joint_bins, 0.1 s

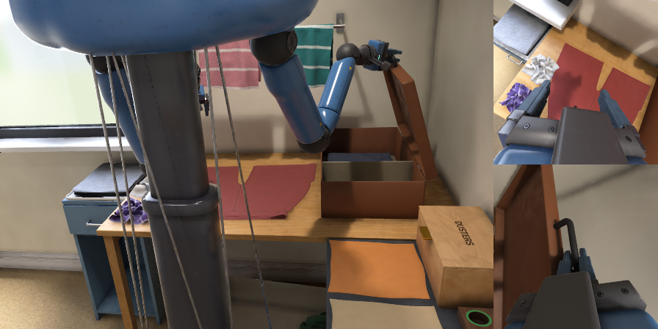R joints 27 26 111 -28 -60 -64, 607 -582 1257, 62 -77 -15, -1 -19 98, 16. L joints -23 10 136 -27 -114 25, 490 145 1106, 57 21 -80, 34 -94 0, 94. Torso joints 728. Base. Camera -977 -334 1516, 91 18 -38, 16 -98 -8

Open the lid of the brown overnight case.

129 129 127 129 128 127 40 128 128 128 128 128 128 255 128 128 128 128
